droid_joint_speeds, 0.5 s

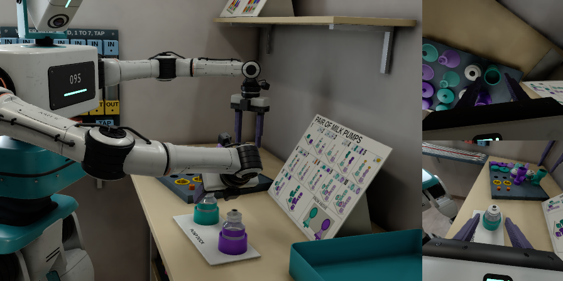R joints 75 3 -86 48 -51 76 -90, 461 126 91, -43 66 -62, 83 55 0, 74. L joints 91 68 -89 64 89 -92 66, 481 565 133, 0 1 -100, 94 -34 0, 68. Torso joints 377. Base. Camera 714 -959 529, -23 94 -25, 97 24 3

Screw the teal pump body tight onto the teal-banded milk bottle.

[-0.10, -0.10, -0.04, -0.01, -0.05, -0.13, 0.00, 0.42, -0.13, -0.02, -0.01, -0.04, 0.03, 0.13, -0.03, 0.47, 0.000, 0.000, 0.000, 0.000]
